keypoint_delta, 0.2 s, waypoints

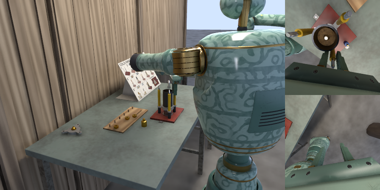R 597 321 1432, 0 100 -1, 89 0 45, 48. L 174 513 1373, -1 100 0, -8 0 100, 25. Base. Camera 654, -1 36 93, 100 4 0

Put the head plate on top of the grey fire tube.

R500500500 L500481501 B500500500
